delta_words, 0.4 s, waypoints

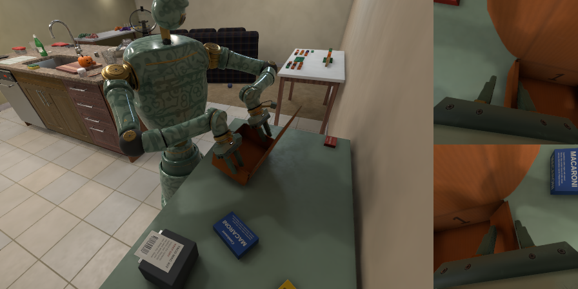R 54 557 585, 37 88 -29, -61 0 -80, 40. L 207 558 785, 39 87 -30, -62 0 -79, 40. Base. Camera 638, -3 60 80, 100 5 0

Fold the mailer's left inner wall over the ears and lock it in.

R left 18 up 45 away 11 tipaway 2 tipleft 3 close 1 L left 16 up 44 away 16 tipaway 2 tipleft 2 close 1 B500500500
